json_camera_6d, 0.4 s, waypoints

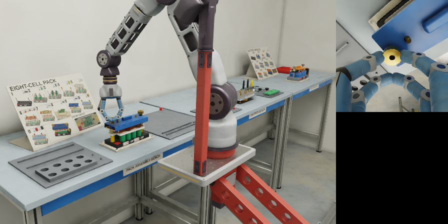R -238 29 1394, 2 98 19, 97 -6 22, 19, tips 18 -17 145, 18 18 146, -18 5 141, -18 -5 141. Base. Camera 1430, 1 -96 -29
{"arm": {"position": [-0.238, 0.029, 1.394], "rotation": [-0.229, -0.179, 0.957, 0.973, -0.061, 0.221], "gripper": 0.019, "thumb": [0.018, -0.017, 0.145], "index": [0.018, 0.018, 0.146], "middle": [-0.018, 0.005, 0.141], "ring": [-0.018, -0.005, 0.141]}, "base": [0.000, 0.000, 0.000]}

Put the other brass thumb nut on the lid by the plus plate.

{"arm": {"position": [-0.247, 0.029, 1.396], "rotation": [0.265, -0.177, 0.948, 0.963, 0.087, -0.254], "gripper": 0.020, "thumb": [0.018, -0.018, 0.145], "index": [0.018, 0.019, 0.145], "middle": [-0.018, 0.006, 0.141], "ring": [-0.018, -0.006, 0.141]}, "base": [0.000, 0.000, 0.000]}
